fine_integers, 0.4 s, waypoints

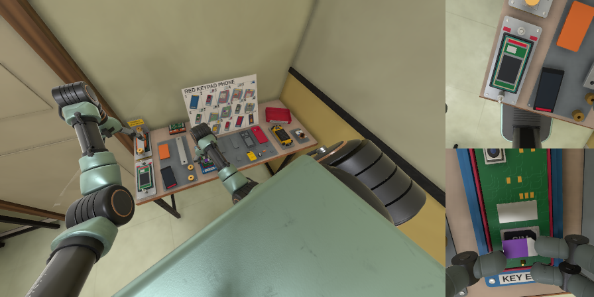R 487 -199 37, -1 -2 -100, -31 -95 3, 20, tips 0 -19 129, 12 19 131, -12 16 130. L 626 89 244, 0 0 -100, 0 -100 0, 126, tips 0 75 145, 12 -74 147, -12 -74 147. Base. Head -35 55. Camera 114 -41 735, 46 -32 -82, -57 -82 0
48690,-19884,3669,30789,-4850,-98,1958,0,-1909,12946,1152,1944,13080,-1151,1574,13001,62554,8887,24443,-31405,-16,33,12610,0,7515,14544,1152,-7409,14652,-1151,-7409,14653,0,0,0,-6077,9660

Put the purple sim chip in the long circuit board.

48733,-19978,3531,30823,-4758,-66,1711,0,-1697,12942,1151,1806,13066,-1151,1564,13009,62572,8904,24434,-31409,-15,19,12610,0,7516,14543,1151,-7410,14652,-1151,-7410,14652,-17,21,0,-5920,9515
